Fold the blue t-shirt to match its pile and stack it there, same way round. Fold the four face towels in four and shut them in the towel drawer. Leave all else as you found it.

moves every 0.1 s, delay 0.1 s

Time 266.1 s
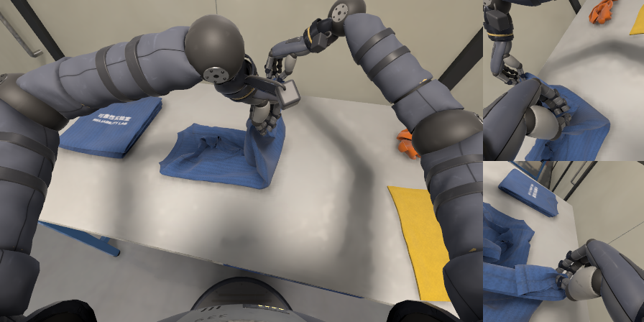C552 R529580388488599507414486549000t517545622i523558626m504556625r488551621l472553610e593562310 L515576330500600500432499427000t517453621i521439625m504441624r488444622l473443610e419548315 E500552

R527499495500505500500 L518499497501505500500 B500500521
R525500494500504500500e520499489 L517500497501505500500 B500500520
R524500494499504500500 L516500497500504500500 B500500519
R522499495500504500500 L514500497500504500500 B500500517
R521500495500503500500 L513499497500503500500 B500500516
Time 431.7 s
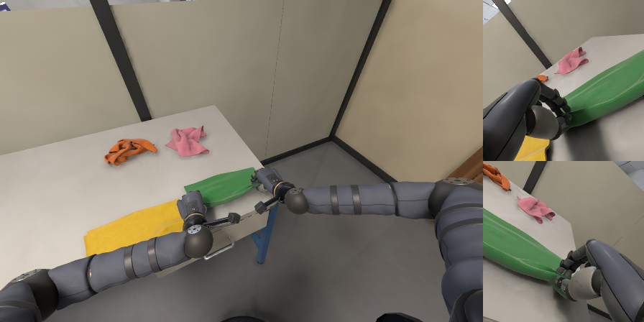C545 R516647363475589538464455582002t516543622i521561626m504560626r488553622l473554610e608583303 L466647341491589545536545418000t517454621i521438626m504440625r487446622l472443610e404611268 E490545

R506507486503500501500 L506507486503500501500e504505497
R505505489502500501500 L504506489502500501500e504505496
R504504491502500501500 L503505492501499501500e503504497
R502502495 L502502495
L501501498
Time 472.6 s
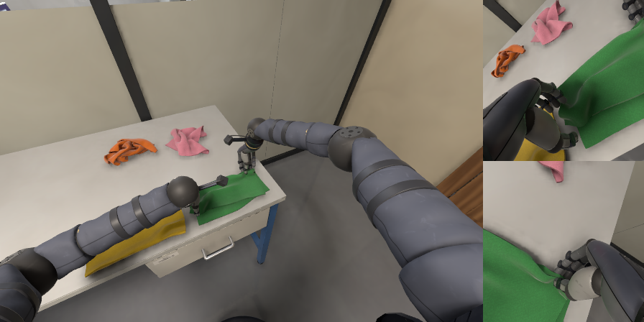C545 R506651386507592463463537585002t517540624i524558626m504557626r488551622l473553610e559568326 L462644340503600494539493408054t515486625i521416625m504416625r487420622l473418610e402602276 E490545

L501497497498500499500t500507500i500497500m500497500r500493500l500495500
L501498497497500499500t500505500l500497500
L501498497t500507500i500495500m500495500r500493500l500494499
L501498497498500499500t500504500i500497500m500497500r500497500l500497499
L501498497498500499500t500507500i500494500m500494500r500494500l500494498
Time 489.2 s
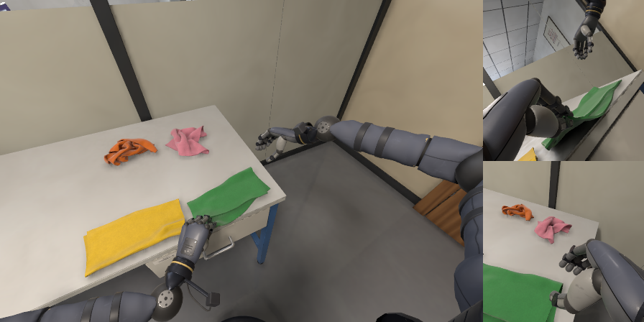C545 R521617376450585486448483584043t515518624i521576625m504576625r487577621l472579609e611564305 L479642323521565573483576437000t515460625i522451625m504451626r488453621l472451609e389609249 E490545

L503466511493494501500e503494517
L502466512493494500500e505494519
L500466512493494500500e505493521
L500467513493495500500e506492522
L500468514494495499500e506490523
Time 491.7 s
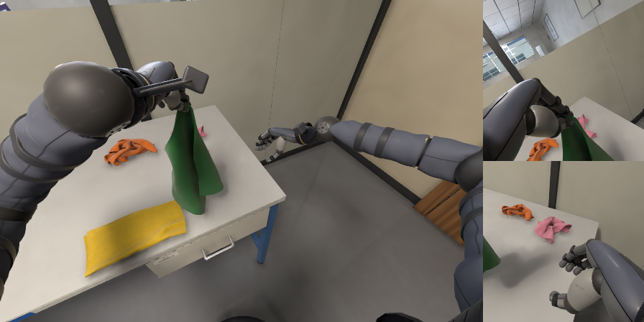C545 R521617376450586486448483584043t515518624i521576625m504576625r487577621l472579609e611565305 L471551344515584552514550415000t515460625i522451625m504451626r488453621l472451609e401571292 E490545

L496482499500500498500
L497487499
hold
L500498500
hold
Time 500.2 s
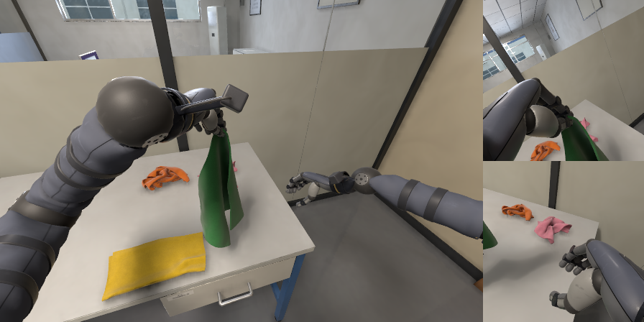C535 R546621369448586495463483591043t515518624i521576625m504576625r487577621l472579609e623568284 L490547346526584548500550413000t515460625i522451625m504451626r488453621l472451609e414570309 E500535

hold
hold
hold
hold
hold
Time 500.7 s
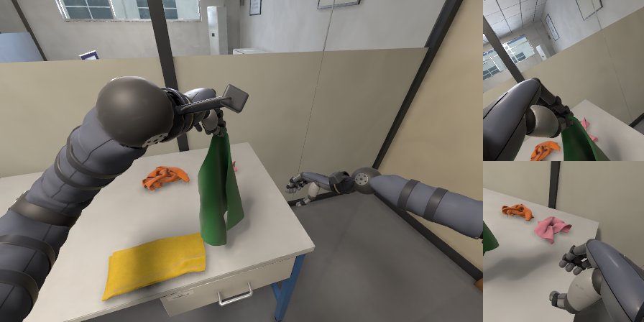C535 R546621369448586495463483591043t515518624i521576625m504576625r487577621l472579609e623568284 L490547346526584548500550413000t515460625i522451625m504451626r488453621l472451609e414570309 E500535

hold
hold
hold
hold
hold
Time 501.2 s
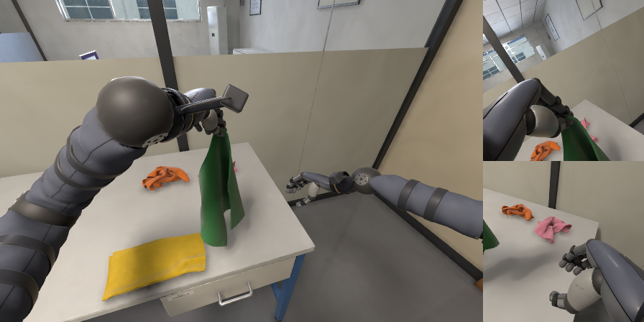C535 R546621369448586495463483591043t515518624i521576625m504576625r487577621l472579609e623568284 L490547346526584548500550413000t515460625i522451625m504451626r488453621l472451609e414570309 E500535

hold
hold
hold
hold
hold
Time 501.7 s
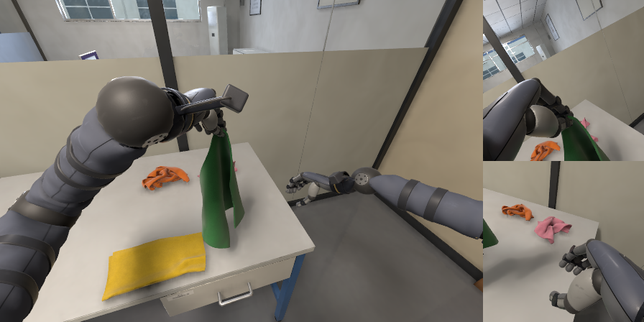C535 R546621369448586495463483591043t515518624i521576625m504576625r487577621l472579609e623568284 L490547346526584548500550413000t515460625i522451625m504451626r488453621l472451609e414570309 E500535

hold
hold
hold
hold
hold
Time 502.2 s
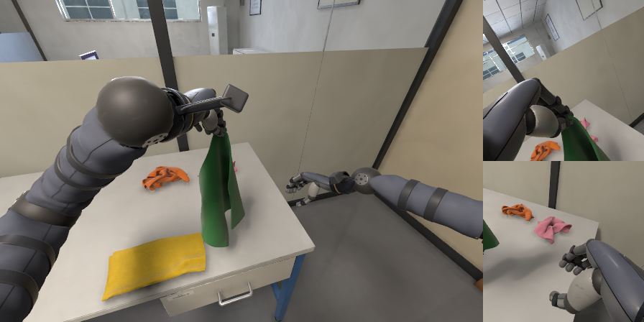C535 R546621369448586495463483591043t515518624i521576625m504576625r487577621l472579609e623568284 L490547346526584548500550413000t515460625i522451625m504451626r488453621l472451609e414570309 E500535

hold
hold
hold
hold
hold
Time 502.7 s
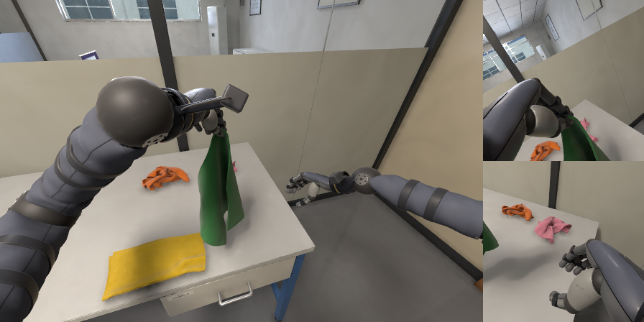C535 R546621369448586495463483591043t515518624i521576625m504576625r487577621l472579609e623568284 L490547346526584548500550413000t515460625i522451625m504451626r488453621l472451609e414570309 E500535

hold
hold
hold
hold
hold
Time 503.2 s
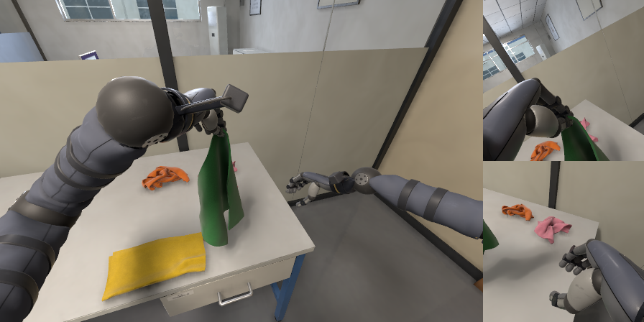C535 R546621369448585495463483591043t515518624i521576625m504576625r487577621l472579609e623568284 L490547346526584548500550413000t515460625i522451625m504451626r488453621l472451609e414570309 E500535

hold
hold
hold
hold
hold
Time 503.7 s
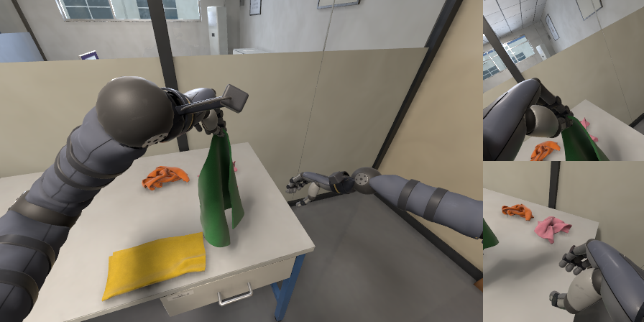C535 R546621369448585495463483591043t515518624i521576625m504576625r487577621l472579609e623568284 L490547346526584548500550413000t515460625i522451625m504451626r488453621l472451609e414570309 E500535

hold
hold
R503500498500502501500 L502500503
R505499496499504502500 L503500506500499500500
R508499495498506503500 L505500508500498500500
R510498494498508504500 L506500511500497500500
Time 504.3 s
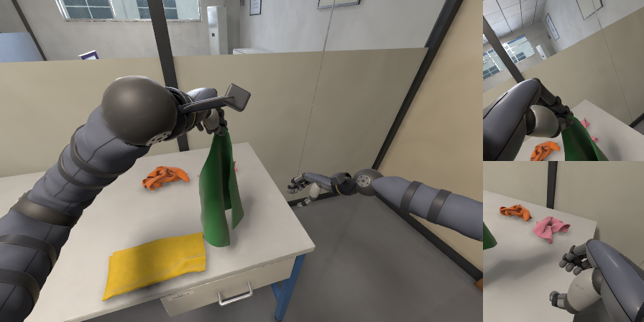C535 R548621368447585496466483593043t515518624i521576625m504576625r487577621l472579609e624568282 L490547348525584548501550413000t515460625i522451625m504451626r488453621l472451609e415570309 E500535

R513499492498511505500 L507500514500496500500
R513499490497513506500 L508500517501496500500e510496504
R512499489497514507500e510485485 L509501517501496500500e510496504
R511500489498513507500 L509501517500495500500e510494504
R509500490498512507500e508494485 L508500516500496499500e512497504
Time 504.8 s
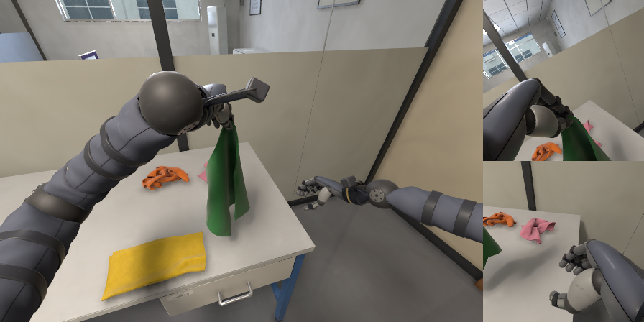C535 R554620364439579505488485598043t515518624i521576625m504576625r487577621l472579609e629563275 L494547356522584550506550414000t515460625i522451625m504451626r488453621l472451609e420568311 E500535

R506501489498512507500e508509482 L508501514500496499500e512498504
R505501489499512507500 L507502515500496500500
R505500490499513507500 L508501515501495500500
R504501489499513508500 L509502515501495500500
R502502489500513508500 L509503516501495500500
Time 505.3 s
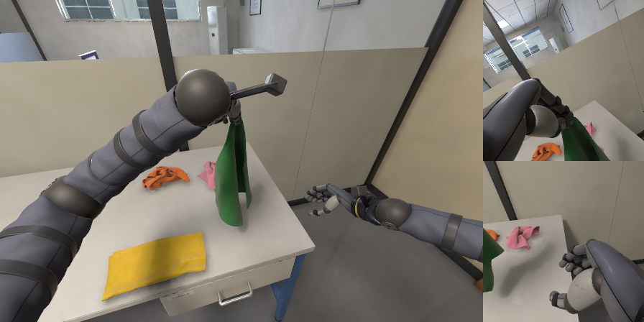C535 R557620359432571518513488598043t515518624i521576625m504576625r487577621l472579609e634568265 L498548365518584552514550415000t515460625i522451625m504451626r488453621l472451609e426566313 E500535

R501503488501513508500 L509504517501494500500
R500504488501513508500 L509504517501494500500
R499505488501513508500 L510505516501494500500
R497505488501513508500 L509506515502494500500
R496505489502513509500 L508506514502495501500
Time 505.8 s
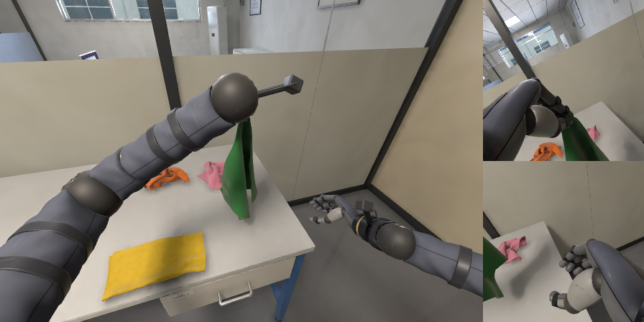C535 R558621353429560536539491592043t515518624i521576625m504576625r487577621l472579609e635578255 L503550374512583554523551417000t515459625i522451625m504451626r488453621l472451609e435565315 E500535

R495505491503513508500 L507507512501495501500
R493506492503513508500e493520498 L505507509501496500500
R492506494503513508500 L504508506501497500500
R490505495503513507500 L502509504500497500500
R488505495503513506500 L501511503500498500500e501501500
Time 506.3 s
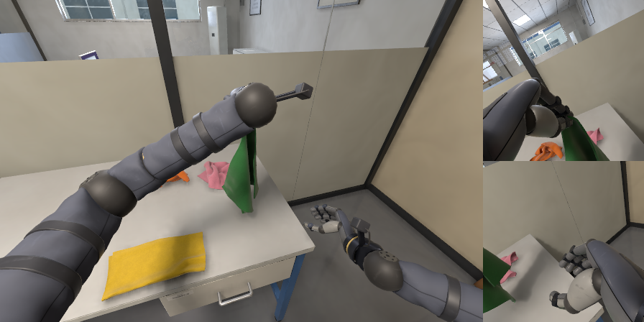C535 R555623349432547556561494579043t515518624i521576625m504576625r487577621l472579609e632589252 L507554380507582557529553420000t515459625i522451625m504451626r488453621l472451609e441566315 E500535

R485506495503514506500 L501512503500498500500
R483506494504514506500e473544497 L501513502
R484506494504512506500e470545491 L501513501500499500500
R486505494503510505500e470540489 L500511501
R488504496502508503500e474529493 L500509500
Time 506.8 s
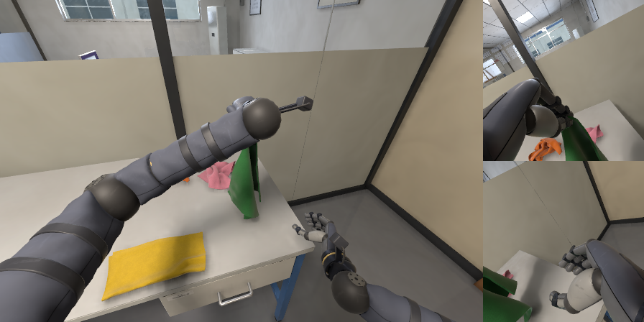C535 R548626347444535575579498561043t515518624i521576625m504576625r487577621l472579609e620609250 L508561382505582557532553421000t515459625i522451625m504451626r488453621l472451609e442568315 E500535

R491503497502506502500 L500507500
R495502498 L500504500
R498501499
R500500500500501500500
hold
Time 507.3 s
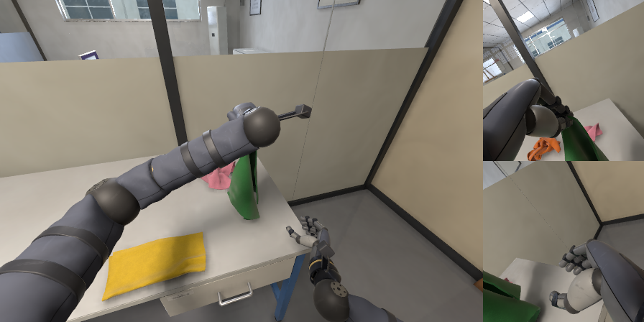C535 R544627345449531580585500553043t515518624i521576625m504576625r487577621l472579609e612619248 L508565382505582557532553421000t515459625i522451625m504451626r488453621l472451609e441570315 E500535

hold
hold
hold
hold
hold
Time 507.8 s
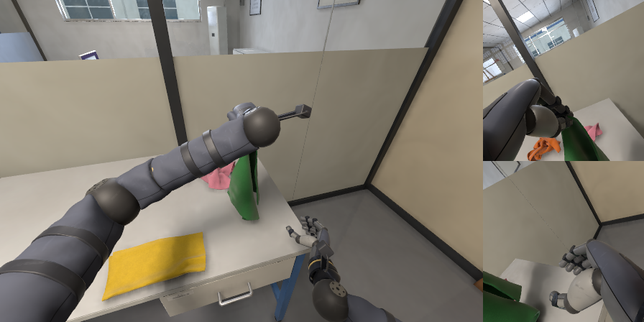C535 R544627345450531581585500553043t515518624i521576625m504576625r487577621l472579609e612619248 L508565382505582557532553421000t515459625i522451625m504451626r488453621l472451609e441570315 E500535

hold
hold
hold
hold
hold
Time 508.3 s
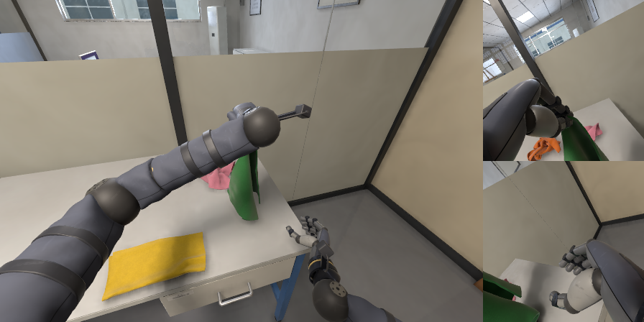C535 R544627345450531581585500553043t515518624i521576625m504576625r487577621l472579609e612619248 L508565382505582557532553421000t515459625i522451625m504451626r488453621l472451609e441570315 E500535

hold
hold
hold
hold
hold
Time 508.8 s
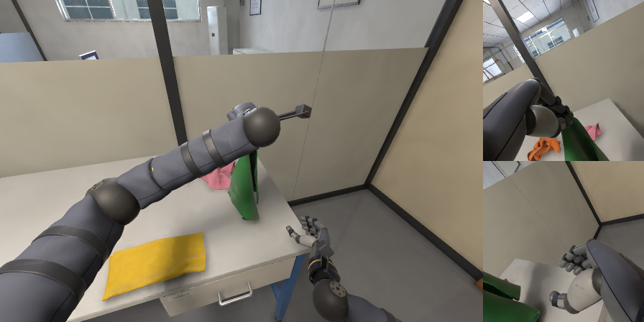C535 R544627345450531581585500553043t515518624i521576625m504576625r487577621l472579609e612619248 L508565382505582557532553421000t515459625i522451625m504451626r488453621l472451609e441570315 E500535

hold
hold
hold
hold
hold
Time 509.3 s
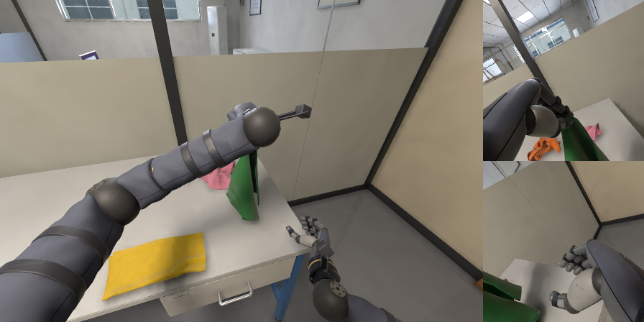C535 R544627345450531581585500553043t515518624i521576625m504576625r487577621l472579609e612619248 L508565382505582557532553421000t515459625i522451625m504451626r488453621l472451609e441570315 E500535

hold
hold
hold
hold
hold
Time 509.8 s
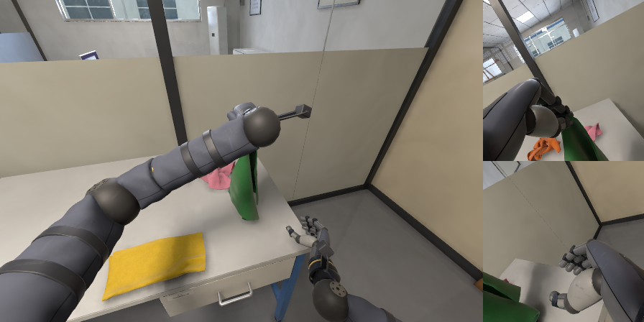C535 R544627345450531581585500553043t515518624i521576625m504576625r487577621l472579609e612619248 L508565382505582557532553421000t515459625i522451625m504451626r488453621l472451609e441570315 E500535

hold
hold
hold
hold
hold
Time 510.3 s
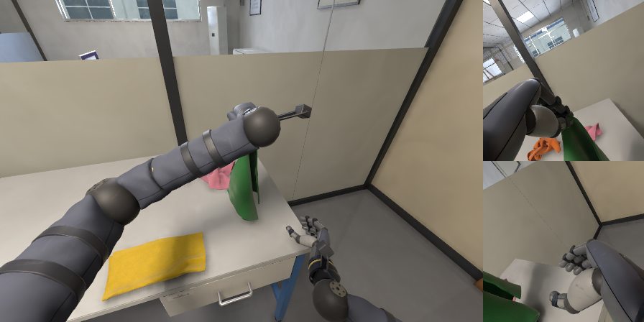C535 R544627345450531581585500553043t515518624i521576625m504576625r487577621l472579609e612619248 L508565382505582557532553421000t515459625i522451625m504451626r488453621l472451609e441570315 E500535

hold
R496500500
R492501500501501501500
R489502501
R486502501501502501500l500499500
R482502502502504501500
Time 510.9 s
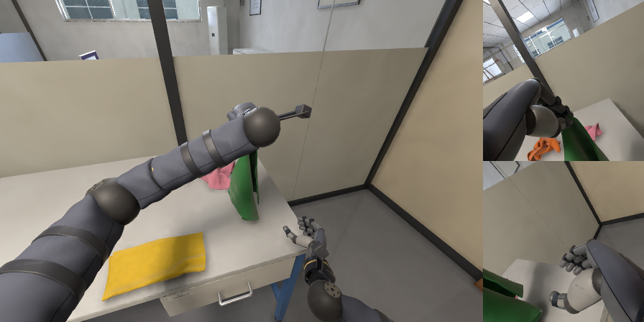C535 R542628346451530582586500552043t515518624i521576625m504576625r487577621l472579609e609621249 L508565382505582557532553421000t515459625i522451625m504451626r488453621l472451609e441570315 E500535

R479503503502505501500m500499500r500499500e473517508
R478503505503505501500e472515510
R478503507503506501500t500501500
R478503508502507501500i500499500
R479503509502507501500l500499500
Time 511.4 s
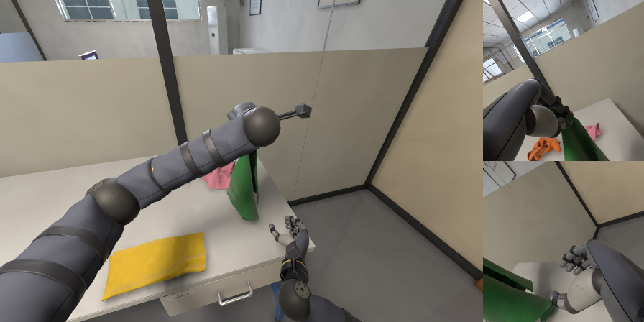C535 R531629348458525587590499544043t515518624i521576625m504575625r487576621l472578609e594630253 L508564382505582557532553421000t515459625i522451625m504451626r488453621l472451609e441570315 E500535

R481503511503508501500
R483503514504510501500r500499500
R485502516504511501500t500505500i500498500m500498500e464504516
R487502518503511501500t500500501i501500500m500499500
R491501520503512501500t500499500
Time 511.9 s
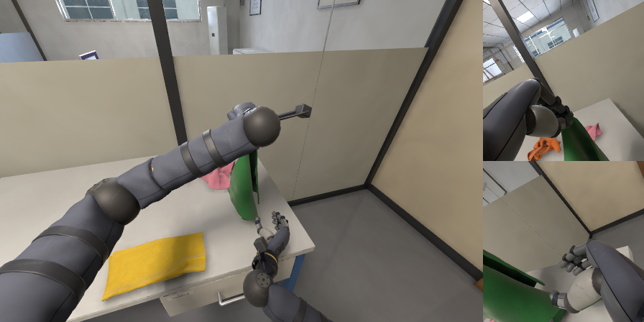C535 R521630355473519594596499528040t515519624i521575625m504575625r487575621l472577609e574635259 L508564382505582557532553421000t515459625i522451625m504451626r488453621l472451609e441570315 E500535

R496500521503513501500t500498500
R499500521503512501500
R502500521502509500500i499499500
R503500521
R503500521500501500500
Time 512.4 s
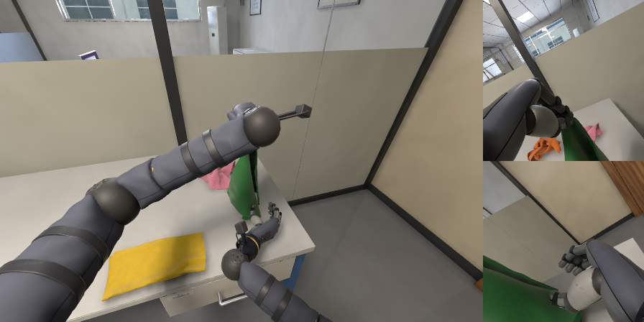C535 R520631367494514599600499506041t515519624i521575625m504574625r488575621l472577609e558633268 L508564382505582557532553421000t515459625i522451625m504451626r488453621l472451609e441570315 E500535

R502499518
R502499515e499494512
R501500511
R501500508
R501500504
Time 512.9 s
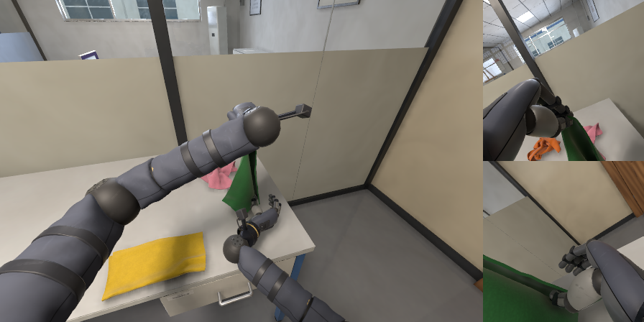C535 R521630377495513599600499505040t515519624i521574625m504574625r488575621l472577609e555630274 L508564382505582557532553421000t515459625i522451625m504451626r488453621l472451609e441570315 E500535

hold
hold
hold
hold
hold
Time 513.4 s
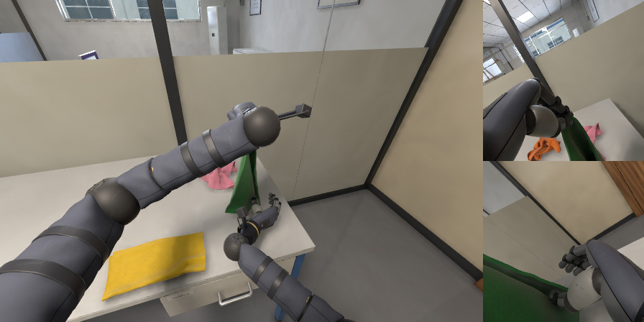C535 R521630378495514599600499505040t515519624i521574625m504574625r488575621l472577609e555629275 L508564382505582557532553421000t515459625i522451625m504451626r488453621l472451609e441570315 E500535

hold
hold
hold
hold
hold
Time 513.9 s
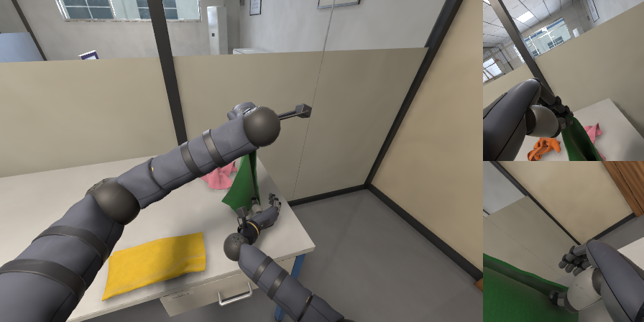C535 R521630378495514599600499505040t515519624i521574625m504574625r488575621l472577609e555629275 L508564382505582557532553421000t515459625i522451625m504451626r488453621l472451609e441570315 E500535

hold
hold
hold
hold
hold
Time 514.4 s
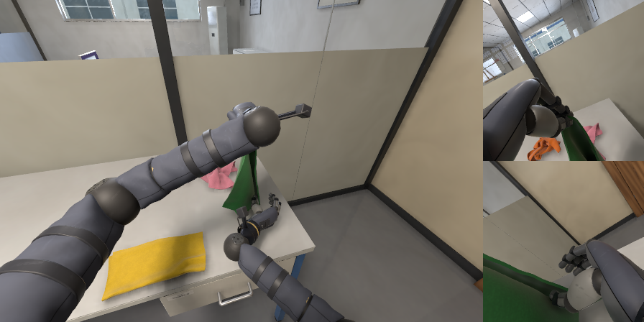C535 R521630378495514599600499505040t515519624i521574625m504574625r488575621l472577609e555629275 L508564382505582557532553421000t515459625i522451625m504451626r488453621l472451609e441570315 E500535

hold
hold
hold
hold
hold
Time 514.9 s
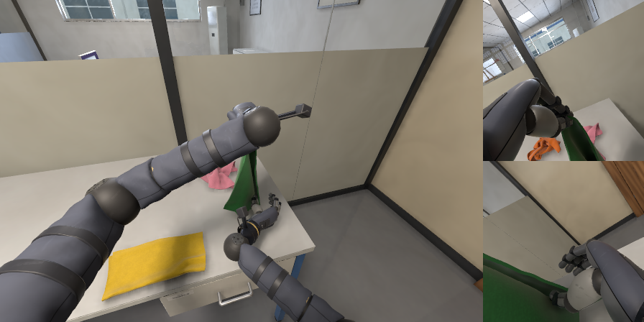C535 R521630378495514599600499505040t515519624i521574625m504574625r488575621l472577609e555629275 L508564382505582557532553421000t515459625i522451625m504451626r488453621l472451609e441570315 E500535

hold
hold
hold
hold
hold
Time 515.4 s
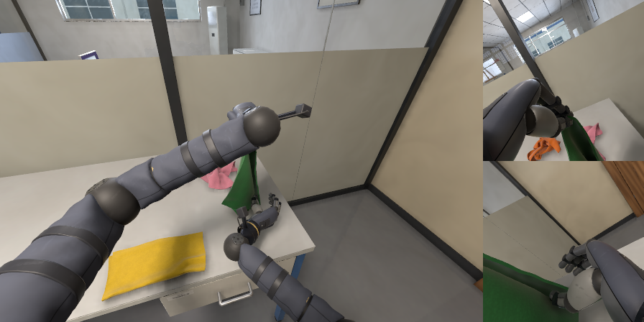C535 R521630378495514599600499505040t515519624i521574625m504574625r488575621l472577609e555629275 L508564382505582557532553421000t515459625i522451625m504451626r488453621l472451609e441570315 E500535

hold
hold
hold
hold
hold
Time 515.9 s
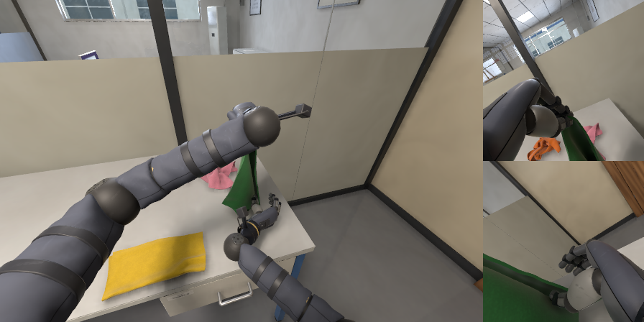C535 R521630378495514599600499505040t515519624i521574625m504574625r488575621l472577609e555629275 L508564382505582557532553421000t515459625i522451625m504451626r488453621l472451609e441570315 E500535

hold
hold
hold
hold
hold
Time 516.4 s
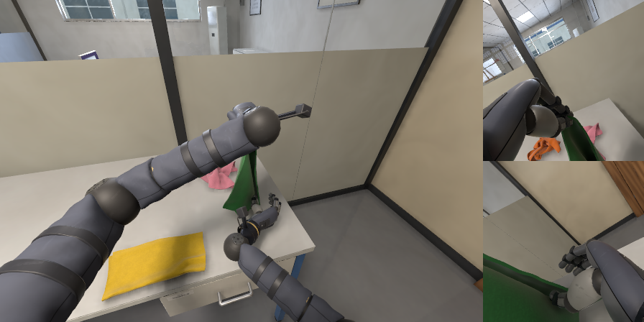C535 R521630378495514599600499505040t515519624i521574625m504574625r488575621l472577609e555629275 L508564382505582557532553421000t515459625i522451625m504451626r488453621l472451609e441570315 E500535

hold
hold
hold
hold
hold
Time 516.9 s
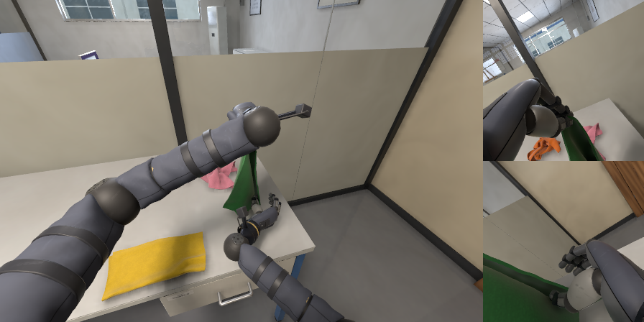C535 R521630378495514599600499505040t515519624i521574625m504574625r488575621l472577609e555629275 L508564382505582557532553421000t515459625i522451625m504451626r488453621l472451609e441570315 E500535

hold
hold
hold
R499500499t500503500i500498500m500498500r500497500l500497500
R498500498t500506499r500494500l500493500
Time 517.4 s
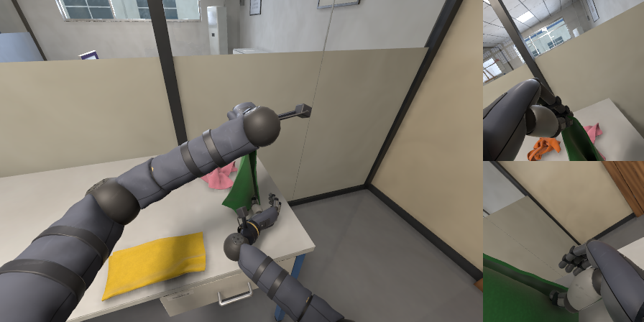C535 R521630378495514599600499505040t515519624i521574625m504574625r488575621l472577609e555629275 L508564382505582557532553421000t515459625i522451625m504451626r488453621l472451609e441570315 E500535

R497500498t500503500i500497500m500497500r500497500l500498500
R497499498t500505499i500497499r500495500l500495500
R498500498t501514497i500492499m500496499r500496500l500496500
R498500498t500503500i500496500m500495500r500495500l500495500
R498500498t500501501m500495500l501497500
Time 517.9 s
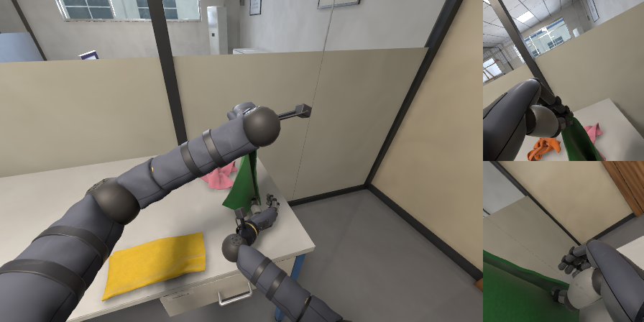C535 R520630377495514599600499505027t515528623i521568625m504570625r488568621l472570609e554629275 L508564382505582557532553421000t515459625i522451625m504451626r488453621l472451609e441570315 E500535

R498500498t499498502i500498501m500496501
Rt500505499i500497499m500499499r500497500l500496500
R499499499t500501500i500498500m500499500r500499500l500499500
Rt501505499i500498500m500498500r500495500l500495500
Rt500500501r500499500l500499500
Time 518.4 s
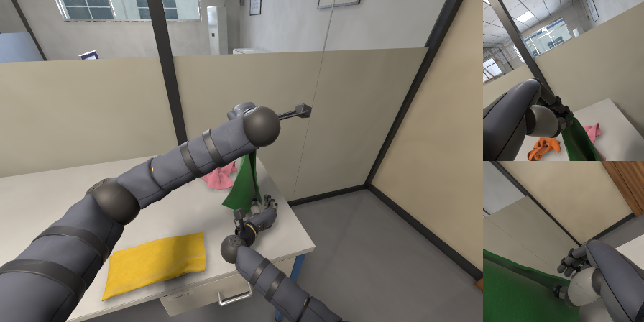C535 R519630376495514599600499505018t515532624i521564625m504565625r488564621l472565609e554630274 L508564382505582557532553421000t515459625i522451625m504451626r488453621l472451609e441570315 E500535

Rt500504499i500498499m500499499r500497500l500497500
Rt501513496i500493498m500496499r500497500l500497500
Rt500501500i500499500m500499500
R499500500t501507498i500497499m500497499
Rt499494502i500503501m500501500
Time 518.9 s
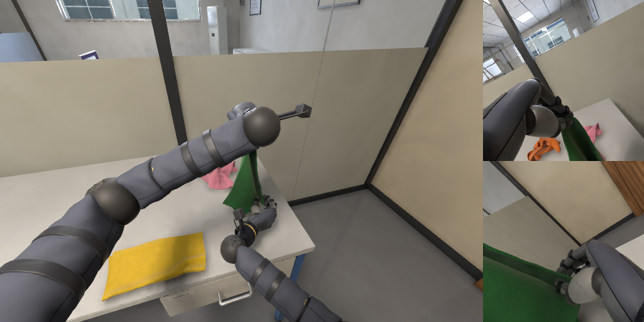C535 R519630376495514599600499505005t516540622i521559624m504561625r488559622l472561610e554630274 L508564382505582557532553421000t515459625i522451625m504451626r488453621l472451609e441570315 E500535

Rt501506498i500497499m500498499r500499500l500499500
Rt502515494i500492498m500496499
Rt502520491i500489496m500494498
Rt502518491i500490496m500494498r500499500l500499500
Rt502520490i499488495r500498500
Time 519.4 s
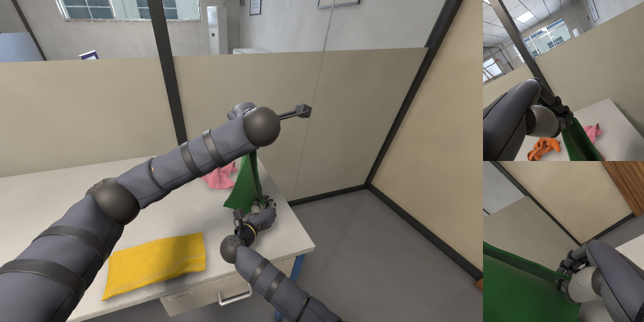C535 R519630376495514599600499505000t516544621i521558624m504558623r488558621l472559609e554630274 L508564382505582557532553421000t515459625i522451625m504451626r488453621l472451609e441570315 E500535

Ri499487495m500495498l500499500
Rt502520490l500499500
R499500500i499486495m501494498r500499500l500498500
Rt503520490
Rt503521490r500499500
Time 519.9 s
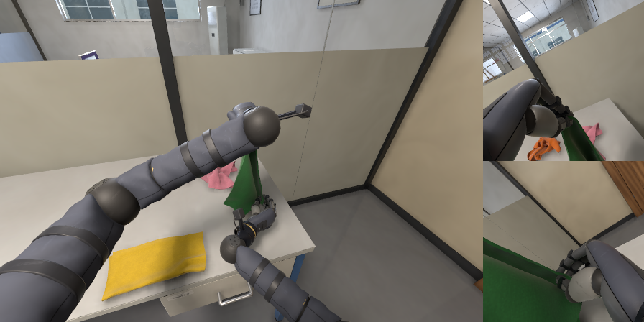C535 R519630376495514599600499505000t516545621i521558624m504557623r488556621l472558610e554630274 L508564382505582557532553421000t515459625i522451625m504451626r488453621l472451609e441570315 E500535

Ri500485495m500494498r500499500
Rr500499500l500499500
Rt503522489i500484494m500493498r500498500
Rm500493497l500498500
Ri498484493m500492497
Rt502523488r500499500
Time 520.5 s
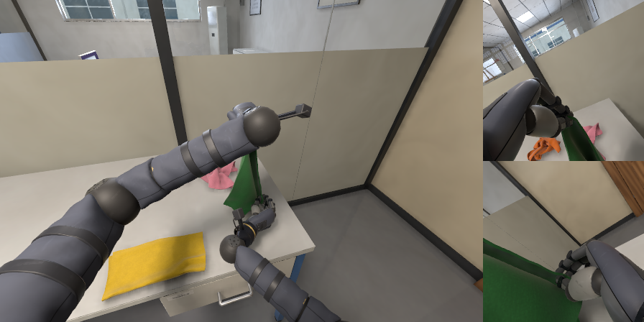C535 R519630376495514599600499505000t517545622i522558625m504556624r488553622l472556610e553630274 L508564382505582557532553421000t515459625i522451625m504451626r488453621l472451609e441570315 E500535

Rm501493497
Ri500483493
hold
hold
hold
